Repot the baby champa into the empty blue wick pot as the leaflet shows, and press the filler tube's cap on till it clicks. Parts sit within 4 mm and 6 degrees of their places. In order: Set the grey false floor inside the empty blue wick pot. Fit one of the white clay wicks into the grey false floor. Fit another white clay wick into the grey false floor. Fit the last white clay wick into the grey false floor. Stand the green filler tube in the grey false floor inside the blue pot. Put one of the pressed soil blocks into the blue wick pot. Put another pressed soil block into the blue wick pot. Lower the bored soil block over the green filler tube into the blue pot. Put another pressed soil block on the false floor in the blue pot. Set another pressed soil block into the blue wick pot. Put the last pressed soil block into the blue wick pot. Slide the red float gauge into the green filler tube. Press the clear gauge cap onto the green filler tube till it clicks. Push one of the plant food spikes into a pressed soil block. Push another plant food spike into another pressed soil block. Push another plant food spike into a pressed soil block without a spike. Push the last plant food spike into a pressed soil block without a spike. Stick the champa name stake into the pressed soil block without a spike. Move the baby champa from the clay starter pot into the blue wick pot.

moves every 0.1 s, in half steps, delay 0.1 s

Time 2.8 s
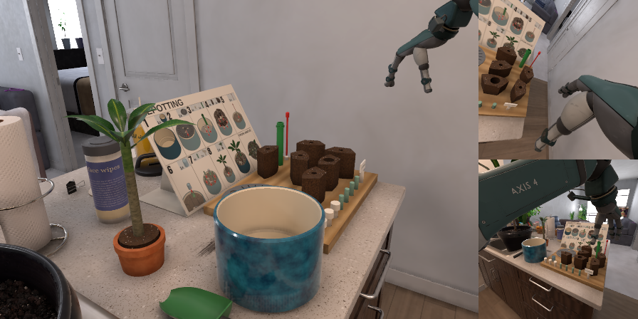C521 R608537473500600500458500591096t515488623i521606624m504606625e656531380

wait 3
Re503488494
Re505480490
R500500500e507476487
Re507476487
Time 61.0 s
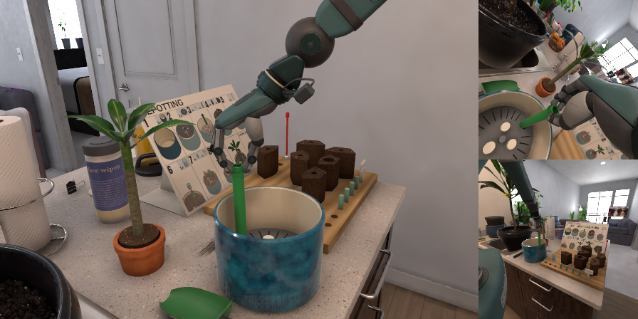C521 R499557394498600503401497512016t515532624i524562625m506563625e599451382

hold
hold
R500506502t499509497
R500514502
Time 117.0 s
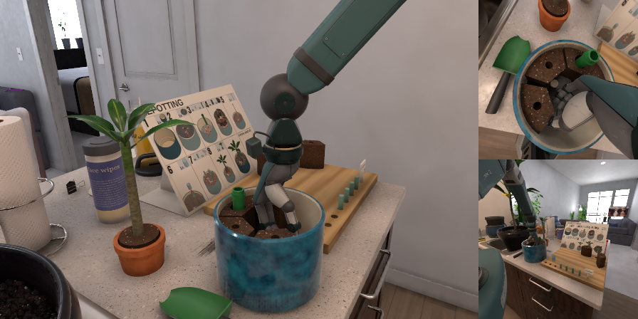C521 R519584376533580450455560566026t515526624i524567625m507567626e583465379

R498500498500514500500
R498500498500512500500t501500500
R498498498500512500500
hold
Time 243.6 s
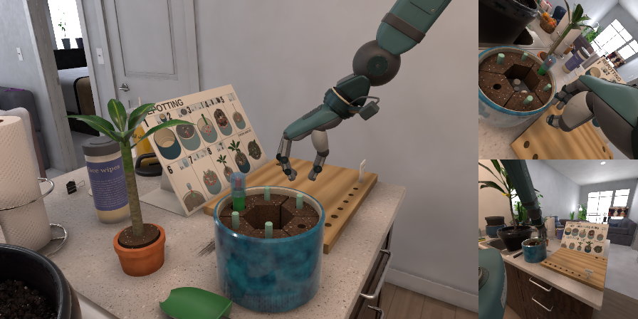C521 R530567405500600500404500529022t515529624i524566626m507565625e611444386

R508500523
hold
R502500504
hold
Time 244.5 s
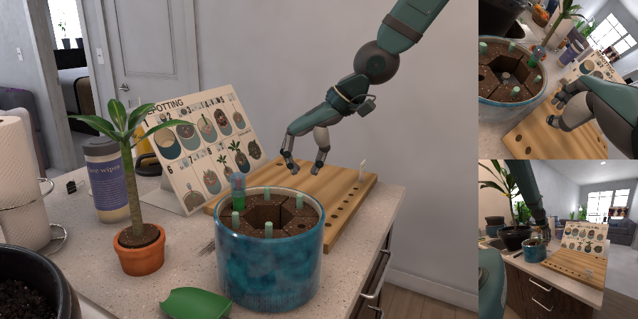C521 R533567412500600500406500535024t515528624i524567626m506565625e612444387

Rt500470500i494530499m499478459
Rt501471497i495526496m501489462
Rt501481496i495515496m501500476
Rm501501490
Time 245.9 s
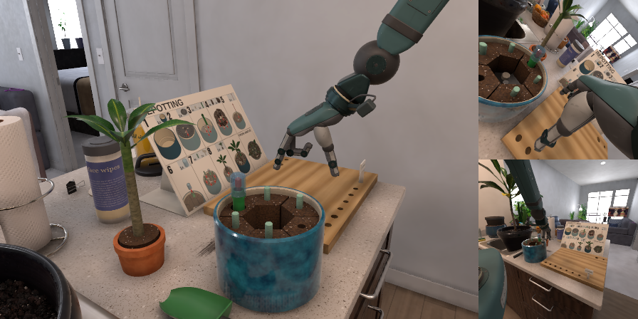C521 R533567412500600500406500535072t515488623i516605624m506543574e612444387

R513492533502506500500
R525498556504510502500t500514500i500486500
R537508575506514501500t500509500i500489500
R544514584506516499500t499511500i499488500
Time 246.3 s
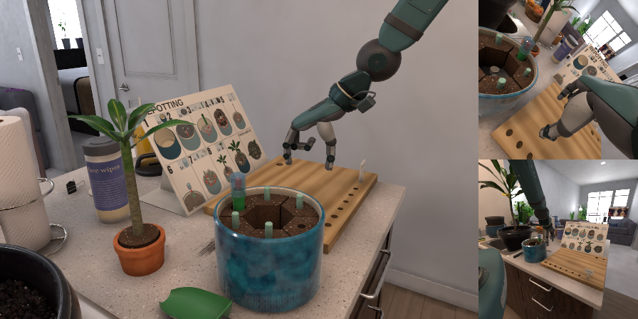C521 R536566419499600502408499539047t516504625i516588625m506543574e613444389

R548518586506516499500t500513500i500488500
R554520586508516501500t500510500i500495500
R558520583508516501500t500504500i500498500
R564520581506516499500t500500499i500494499m500500499
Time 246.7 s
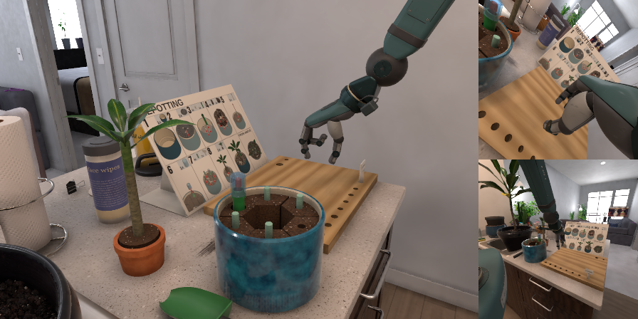C521 R547570439499600507414496551027t515518625i515575625m506543574e614445396

R565520578506516499500t500503500i500497500m500501500
R569520576508516499500t500503500i500497500m500501500
R573520574508516497500t500507499i500495499m500500498
R575520570508516497500t500502500i500498500m500499500
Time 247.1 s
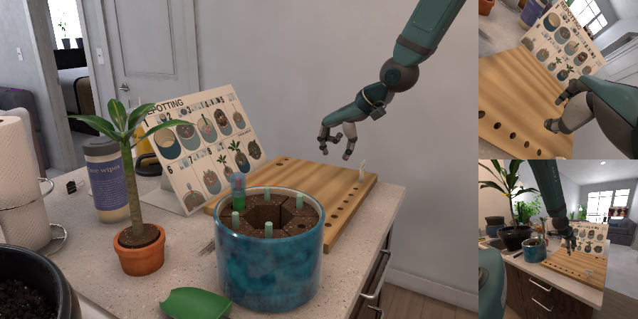C521 R561575455501599512421494561022t515521625i515571625m506544574e616447404

R576522565508518497500i500502500
R578524561506518497500
R575522553506516497500t500499500
R560520539506512497500
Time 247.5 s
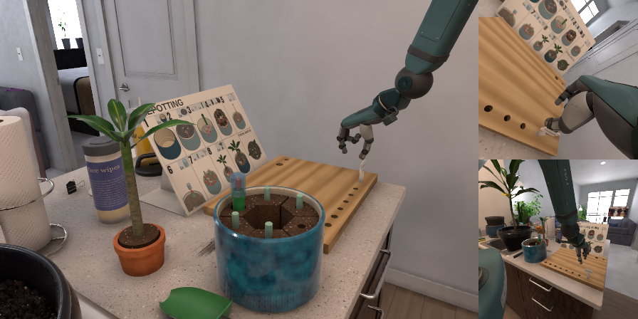C521 R577580469504599515429492570021t515522624i515572625m506543574e620449412

R540518524504506498500
R521512514
R509504505502502500500
hold
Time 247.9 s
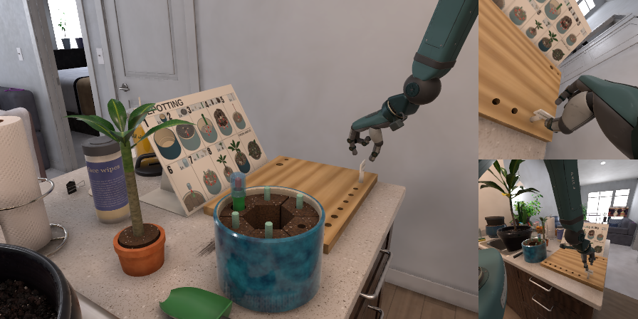C521 R585583473506598518432491573021t515522624i515572625m506543574e622452417

hold
R500514500t500505500i500496500
R500530500
R500534502t500505500
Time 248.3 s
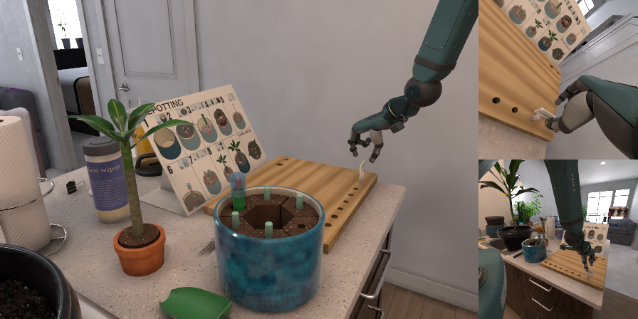C521 R585585473506598518432491573018t515524624i515570625m506543574e621453418

R500530500t500504500i500496500
R500518500t500504500
Rt500504500i500496500
R500500500t500504500i500496500
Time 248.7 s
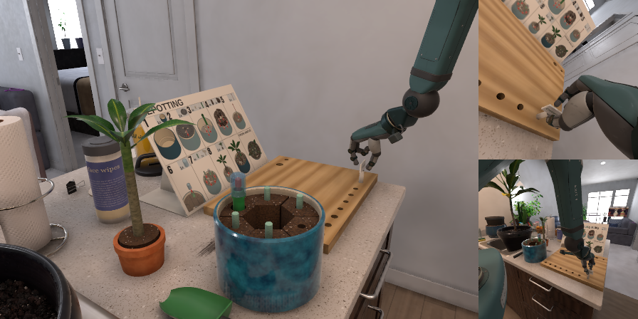C521 R585590473506598518432491573011t515529624i516566625m506543574e618457422

Rt500504500i500496500
Rt500504500i500496500
Rt500504500i500496500
Rt499504500i500496500
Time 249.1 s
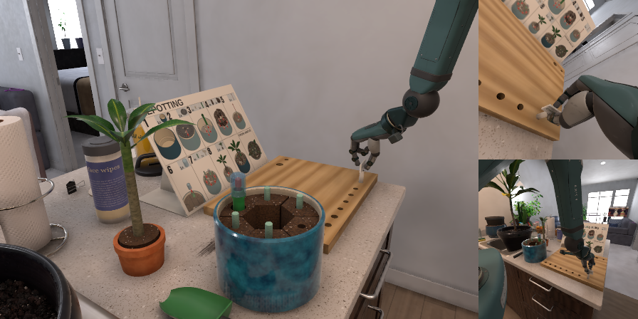C521 R585590473506598518432491573003t515534624i516561625m506543574e618457422

Rt499504500i500496500
Rt500504500i501496500
Rt500505500i500495500
Rt500505500i500495500
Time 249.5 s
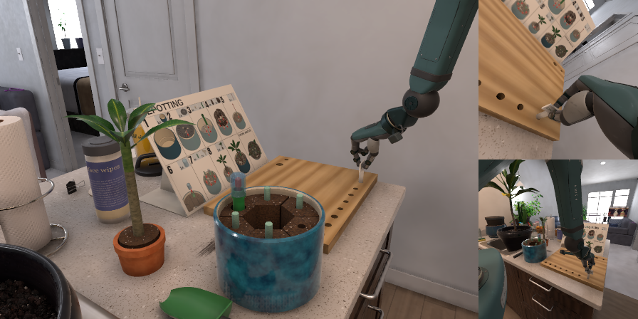C521 R585590473506598518432491573000t515539625i516557626m506543574e618457422

Rt500502499i500498499
R500500500496504502500t501505497i501494497m500501498
R502500502484528518500m500500497
R507500505473552535500t501507498i501494498m500500497
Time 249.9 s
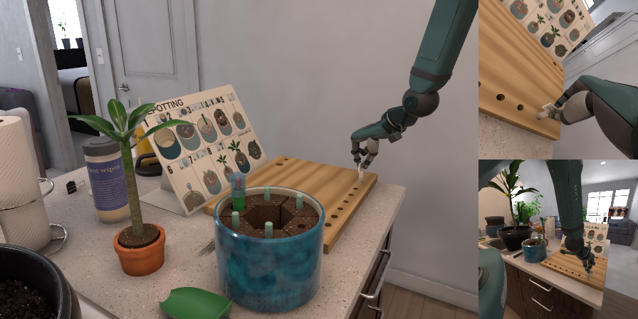C521 R585590473504599515436491576000t515540624i516555625m506544573e618457422

R509500505472564545500m500500497
R508502501474566549500m500500497
R510502499481564552500m500500497
R510504499487558553500
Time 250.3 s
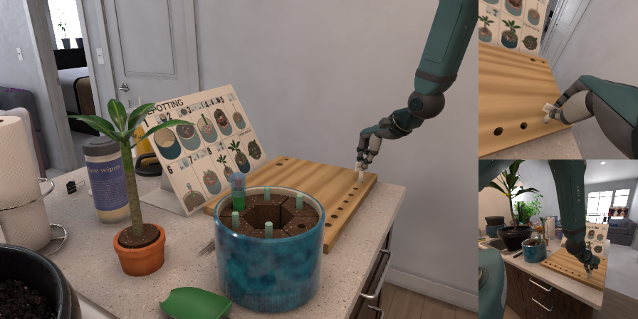C521 R585590473473596501481494598000t515540624i516555625m506544569e620457424

R510506497493552553500m500500497
R510506495497544551500
R506502497499526532500
hold
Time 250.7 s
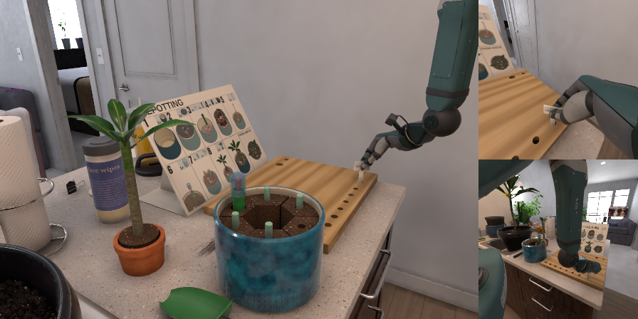C521 R586591473441580512518499598000t515541624i516555625m506544566e619463429

R502500500
hold
R500498500
R500480500
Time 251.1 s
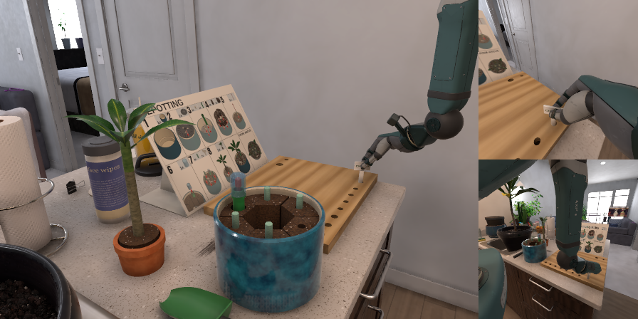C521 R586591473439579513520499598000t515540624i516555625m507544566e619464430

R496462496
R472450482500492500500
R445446467500484500500
R428452454500478498500
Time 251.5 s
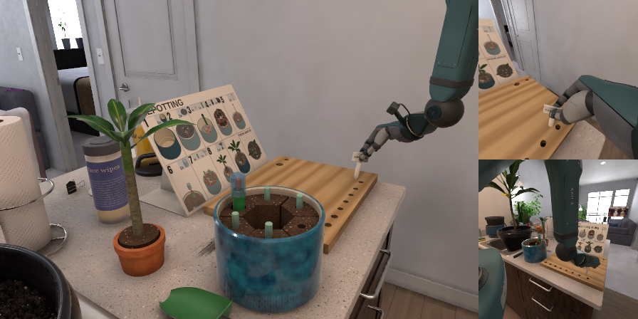C521 R582582470439579510516499599000t515540624i516555625m507544566e620457424

R421460443502474498500
R420464437502472498500
R422464433500472498500
R425466428500474498500
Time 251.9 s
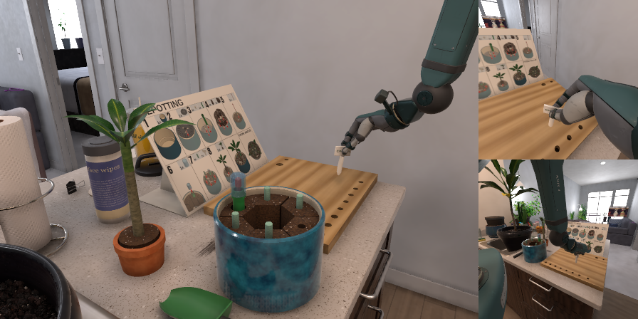C521 R565573458440580499496498600000t515541624i516555625m507544566e618450412

R427466424500474498500
R431468420500472498500
R434468416500474498500
R438466413500474498500
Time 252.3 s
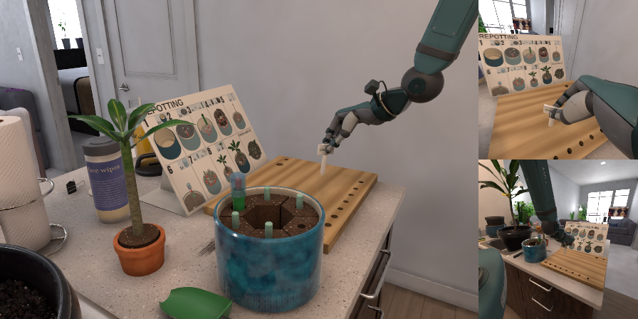C521 R551566442443581488476498597000t515541624i516555625m507544566e617445401

R442466411500474498500
R446468409500474498500
R449468406500474500500
R453466404502472500500
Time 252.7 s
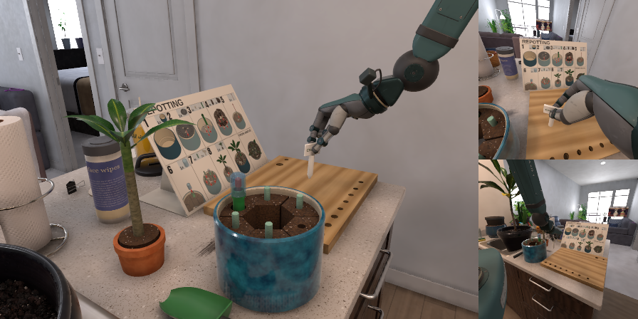C521 R539559423448582477458499591000t515541624i516555625m507544566e619442391

R459466401502472498500
R465468399500474498500
R469468398500474500500
R472472394500474500500
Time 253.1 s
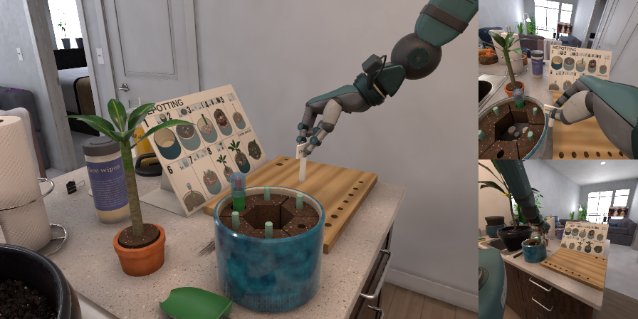C521 R531552402454583468441498581000t515541624i516555625m507544566e623439383

R476484394500474498500
R481508401502474498500
R488530415502478500500
R493544444500486500500
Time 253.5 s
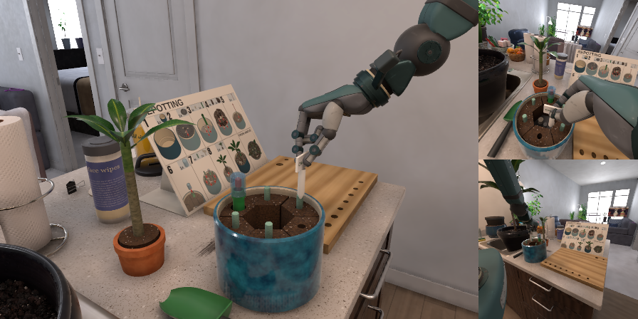C521 R527550383461584462428498569000t515541624i516555625m507544566e623439378

R498544474
R499528492
hold
hold
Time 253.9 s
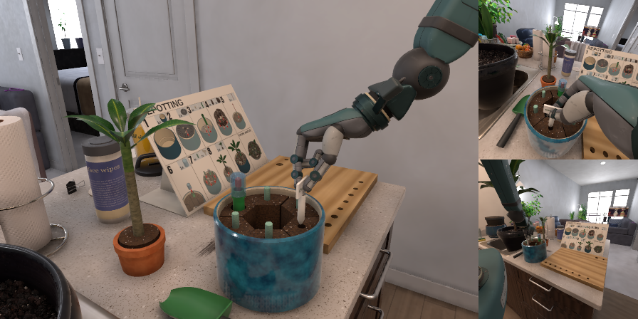C521 R526558376464584460424498565000t515541624i516555625m507544566e615442377

hold
R500506500502498498500
R502512500504496498500
R502522500
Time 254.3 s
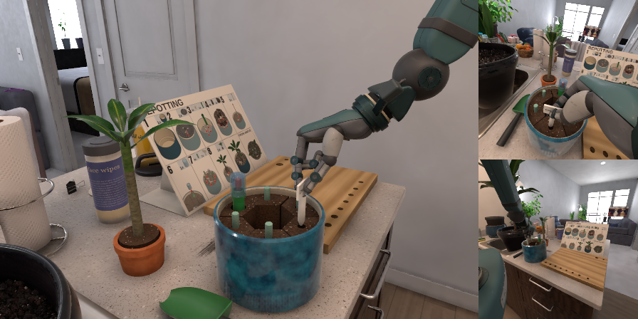C521 R526559376465585460423498564000t515541624i516555625m507544566e615442377

R502530500
R500534500
R500532500
R500520500
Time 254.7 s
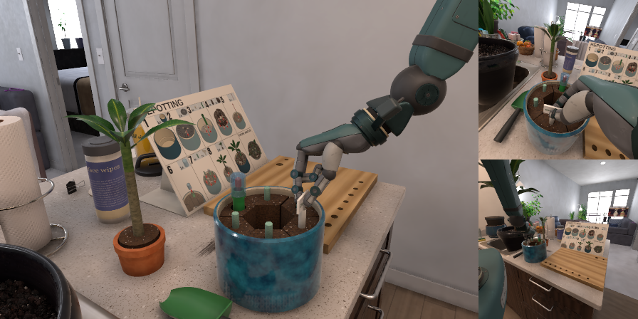C521 R526566376465585461423498563000t515541624i516555625m507544566e609444377

hold
hold
R504502500492506505500
R504504502487514511500
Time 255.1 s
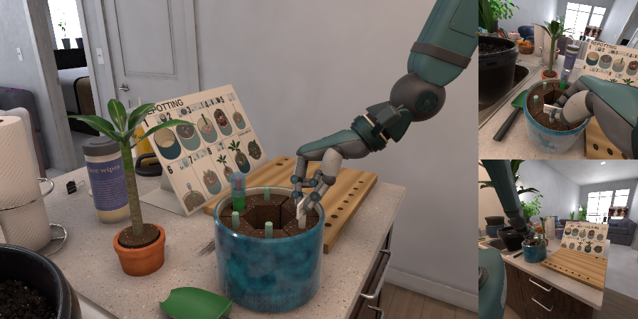C521 R526567376464585460423498564000t515541624i516555625m507544566e607446377

R504504502483516514500
R504504502483514512500
R502504500489508507500
R500502500498502502500
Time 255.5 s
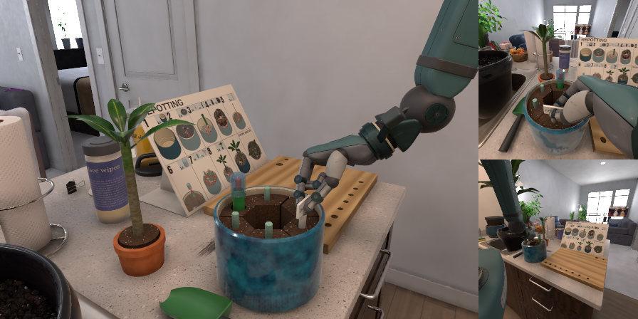C521 R527567376453576455430499572000t515541624i516555625m506544566e604447378

R498500500507494493500
R496498500515488489500
R498498498511490493500
hold
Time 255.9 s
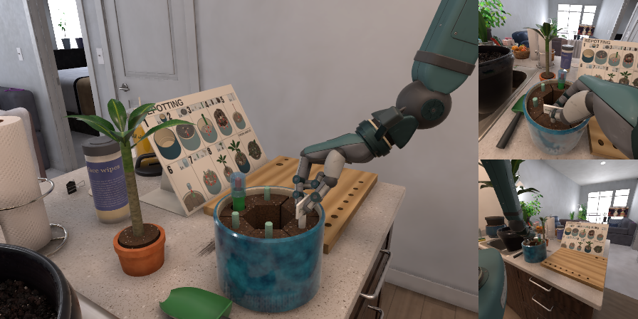C521 R526567376459581458426498568000t515541624i516555625m507544566e605447378

R500500500
hold
Rt501504499i501495499
Rt500501500i500498500
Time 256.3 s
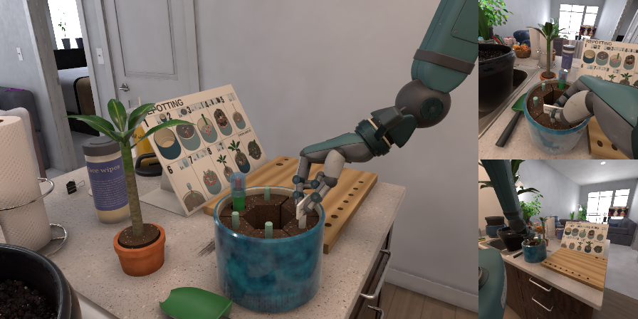C521 R526567376459581458426498567000t515541624i516555625m506544566e606446378

Rt500499500i500501500
Rt500497500i500503500
Rt500495500i499505500
Rt500489500i499511500m500499503
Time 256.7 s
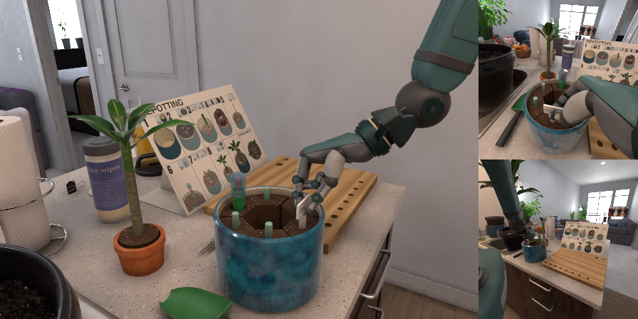C521 R526567376459581458426498567000t515538624i516557626m506544565e606446378

Rt500491500i499507500m500498504
Rm500500506
Rm500501505
hold
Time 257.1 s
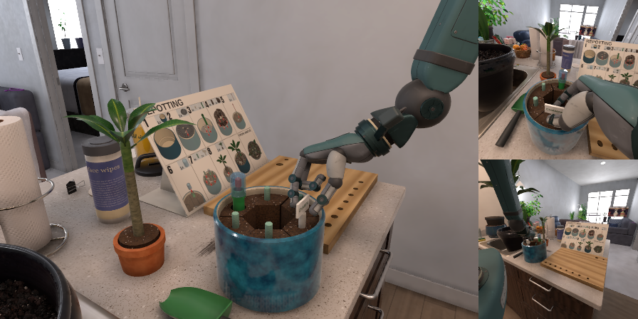C521 R526567376459581458426498567011t515529624i515565626m507542571e606447378

Rm500500502
Rm500500502
hold
hold
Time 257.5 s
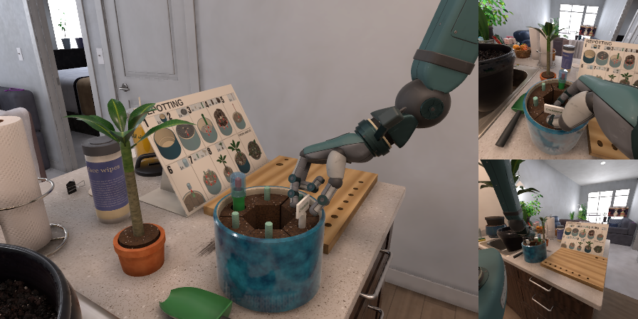C521 R526567376459581458426498567011t515528624i515565626m507543574e606447378

hold
hold
hold
R500488500
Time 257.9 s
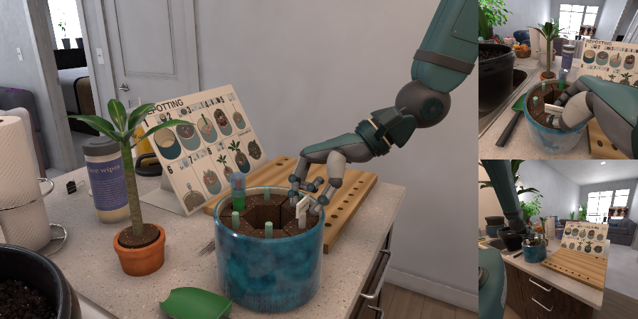C521 R526567376459581458426498567011t515528624i515565626m507543574e606447378

R500478500
R502474500
R502476500
R500486500
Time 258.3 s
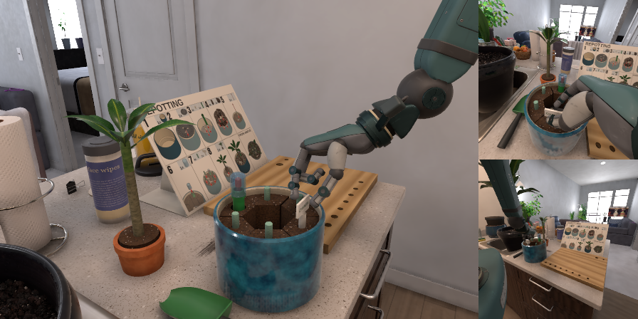C521 R526563376459581458426498567011t515528624i515565626m507543574e609444377

hold
hold
Rt500499500i500502500
Rt500490502i500512502m499501509
Rt500476502i502525502m498514534
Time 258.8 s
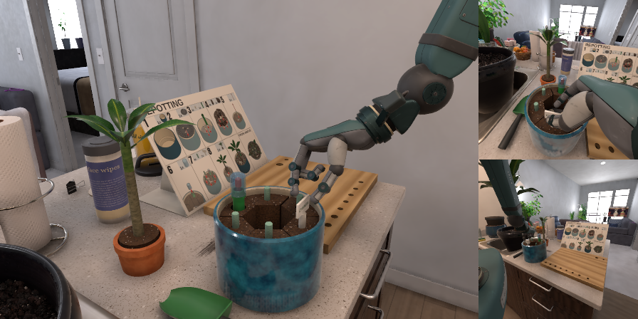C521 R526562376459581458426498567012t515528624i515566626m507543574e611444377

Rt500469500i506532499m498539547
Rt500470497i505525497m499558537
Ri506515496m502542515
Rm502525501
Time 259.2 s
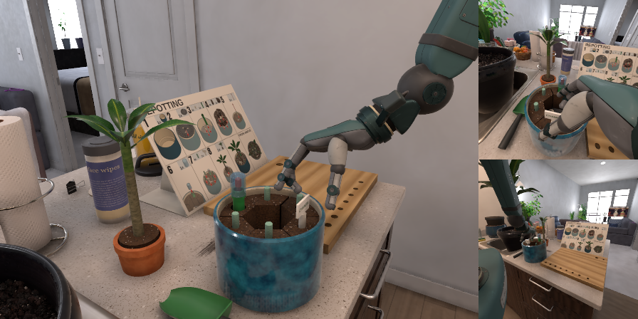C521 R526562376459581458426498567078t515497625i520599626m504580624e611444377

Rm501511499
hold
Rm500503500
hold
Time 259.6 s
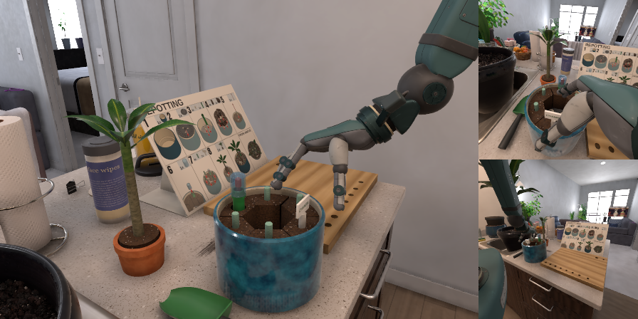C521 R526562376459581458426498567096t515488623i523601626m506605625e611444377

hold
R487490511496506504500t500504501i501501500m500497500
R472482525491512511500t500516502i501491500m500488500
R452482543484522522500m500488500
R435486558479528530500t500512500i500492499m500488500
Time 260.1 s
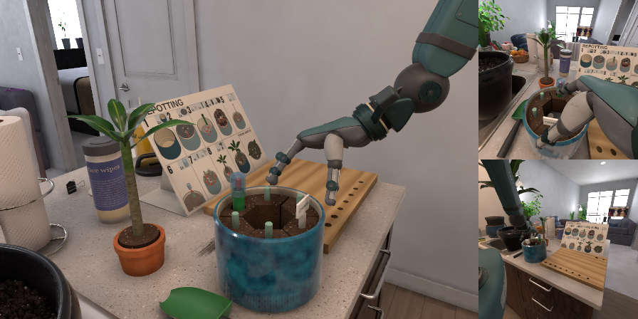C521 R523560378454578457429497571091t515494624i524598626m506602625e611444378

R428492569475530534500t500508499i500492499m500488500
R427494577475530534500t500509499i500490499m500488500
R431496581475528536500t500510500i500488500m500488500
R433498582475526536500t500504500i500499500m500499500
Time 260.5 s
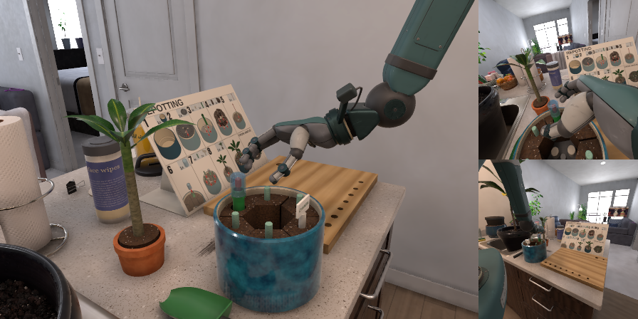C521 R507557392429556458447496585062t515509624i524585625m506585625e599451384

R433504576477520534500t500506500i500499500m500499500
R429510563482514528500t500499500i500499500m500499500
R422508531489506515500t500502500i500496500m500496500
R416504504497498506500i500496500
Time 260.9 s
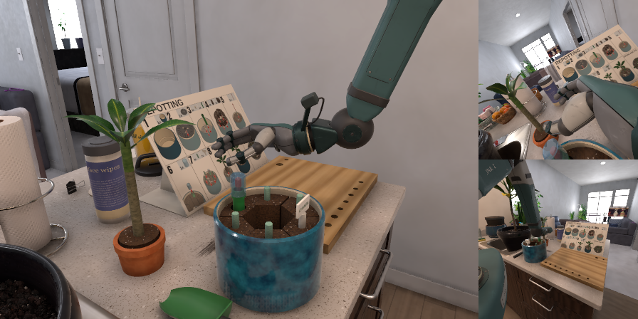C521 R491556407412530463461500592051t515515624i524581625m506581625e586464391

R413500488500494502500t500504500i500499500m500499500
R412500484500494500500t500499500
R416500481500494500500t500499500i500499500m500499500
R422500481500494500500t500499500i500499500
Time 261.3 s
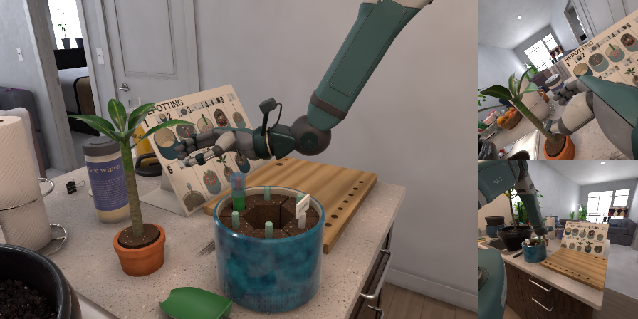C521 R472557406413527459458500591047t515517624i524578625m506578625e579473390

R434500480502494500500
R452500480
R475498490500498500500
hold
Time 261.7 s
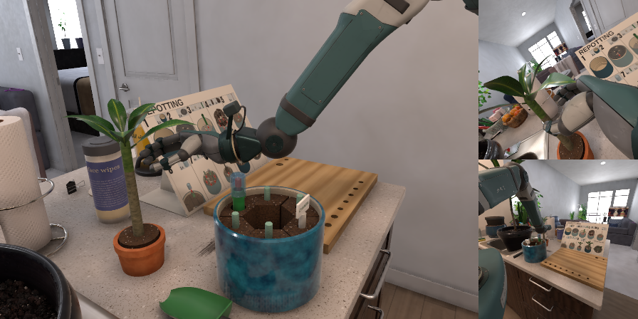C521 R458557401414527456454500589047t515516624i524577625m506577625e574480388

R500498500
hold
R498500498
R487500493500498500500
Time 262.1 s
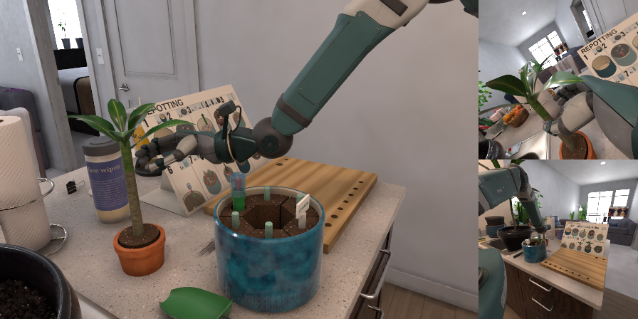C521 R457557401414527456454500589047t515516624i524577625m506577625e574481388

R475500486
R470502483500496498500
R474500484
R485500493
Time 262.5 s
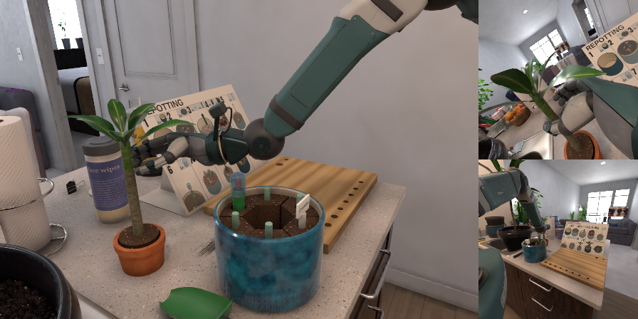C521 R452557398415528454453500588047t515516624i524577625m506577625e573483387

hold
hold
hold
Rt500505500i500495500m501495500
hold
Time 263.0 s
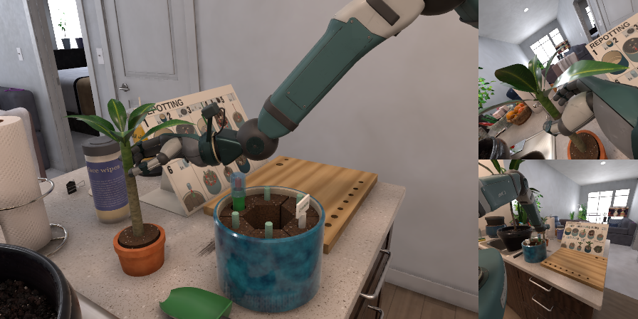C521 R450557398416528454452500588047t515516624i524577625m506577625e572485386

Rt500505500i500495500m500495500
Rt500504500i500495500m500495500
Rt500504500i500495500m500495500
Rt500504500i500495500m500495500
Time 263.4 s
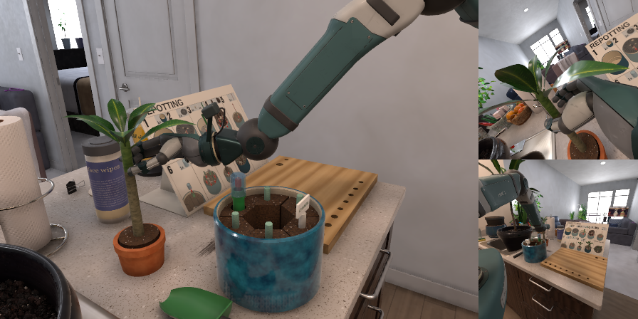C521 R450557398416528454452500588035t515521624i524571625m506571625e572485386

Rt500504500i500495500m500495500
Rt500504500i500495500m500495500
Rt500505500i500495500m500495500
Rt500505500i500495500m500495500
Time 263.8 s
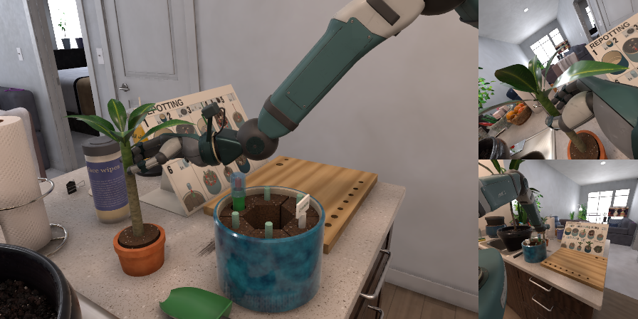C521 R450557398416528454452500588024t515526624i524564625m507564625e572485386

Rt500505500i500495500m500495500
Rt500505500i500495500m500495500
Rt500502499i500499499m500499499
Rt500508498i499497499m499497498
